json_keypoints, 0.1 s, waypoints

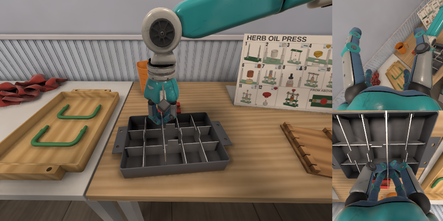R 424 -115 113, -1 1 -100, 88 48 -1, 0, tips 0 -6 121, 7 0 122, 0 7 122, -7 0 122. L 419 135 588, 69 -67 -29, -65 -74 16, 126, tips 0 73 123, 73 0 123, 0 -73 123, -73 0 123. Base. Head -20 38. Camera 157 -30 364, 74 -27 -62, -34 -94 0
{"right": {"points": [425.5, -116.8, 232.6, 415.1, -120.3, 112.7, 432.6, -110.6, 112.6], "thumb": [0.0, -5.9, 121.1], "index": [6.5, 0.0, 121.9], "middle": [0.0, 6.7, 122.1], "ring": [-6.6, 0.0, 122.5]}, "left": {"points": [336.6, 215.1, 622.8, 371.3, 81.0, 599.4, 466.7, 189.2, 576.6], "thumb": [0.0, 72.7, 123.1], "index": [72.8, 0.0, 123.1], "middle": [0.0, -72.8, 123.1], "ring": [-72.8, 0.0, 123.1]}, "base": [0.0, 0.0, 0.000], "head": [-0.349, 0.665]}

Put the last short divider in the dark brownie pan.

{"right": {"points": [422.9, -118.4, 227.4, 414.3, -121.8, 107.3, 431.8, -112.2, 107.5], "thumb": [0.0, 19.6, 99.4], "index": [-29.4, 1.0, 83.8], "middle": [-1.0, -30.3, 84.1], "ring": [31.4, 1.0, 82.5]}, "left": {"points": [336.2, 214.5, 623.5, 370.9, 80.4, 600.1, 466.3, 188.7, 577.3]}, "base": [0.0, -0.1, 0.000], "head": [-0.334, 0.656]}
